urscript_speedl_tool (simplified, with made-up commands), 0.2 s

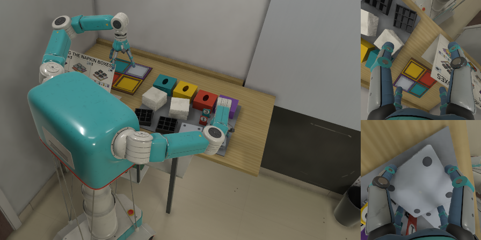R 298 1159 1080, -1 100 0, -100 -1 4, 117, tips 0 -67 124, 66 0 123, 0 64 124, -67 0 124. L -221 895 1313, 1 100 -6, -48 -4 -88, 126, tips 0 73 123, 73 0 123, 0 -72 124, -72 0 123. Base. Camera 2023, 7 70 71, 100 -9 0

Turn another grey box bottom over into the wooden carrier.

right: speedl(in_tool([-0.008, 0.010, -0.166, -0.03, -0.05, 0.00]), a=5)
right: rq_move(48)
right: set_thumb([0.000, 0.000, 0.000])
right: set_index([0.000, 0.000, 0.000])
right: set_middle([0.000, 0.000, 0.000])
right: set_ring([0.000, 0.000, 0.000])
left: speedl(in_tool([0.097, -0.011, -0.029, -0.46, 0.57, -0.36]), a=5)
left: rq_move(0)
left: set_thumb([0.000, 0.000, 0.000])
left: set_index([0.000, 0.000, 0.000])
left: set_middle([0.000, 0.000, 0.000])
left: set_ring([0.000, 0.000, 0.000])
set_base([0.000, 0.000, 0.00])
